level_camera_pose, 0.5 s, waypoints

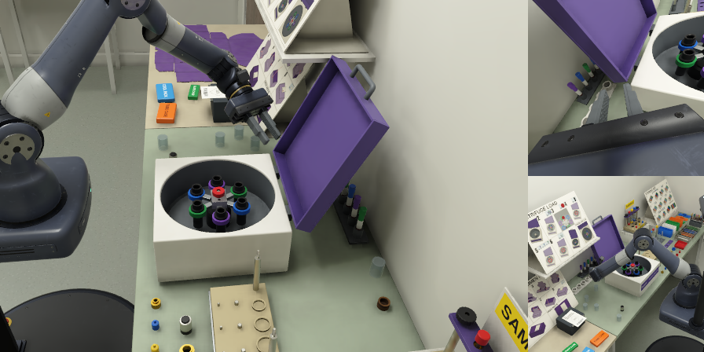R 51 645 996, 58 48 -66, -75 -1 -67, 28. Base. Camera 792, 3 61 79, 100 -6 0
R513661499558548434425499433028 B500500500

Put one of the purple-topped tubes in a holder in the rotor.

R546670506578550463457500410028
